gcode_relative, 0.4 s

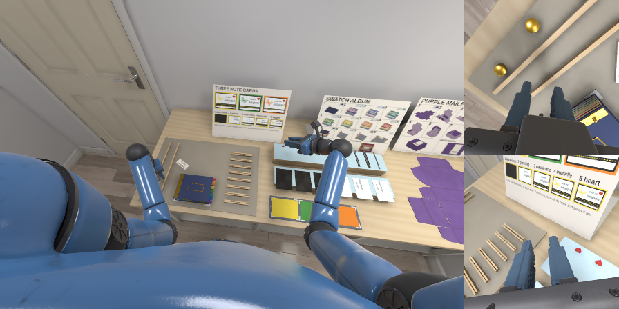R 630 -151 197, 46 67 -58, 78 -62 -10, 22. L 380 439 69, 0 0 -100, 65 -76 0, 30. Base. Head 11 57. Camera 99 14 843, 53 11 -84, 20 -98 0

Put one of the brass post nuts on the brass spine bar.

T2 G91 G1 X27.8 Y46.9 Z-5.2 A-0.4 B-0.3 C15.8 S29.8
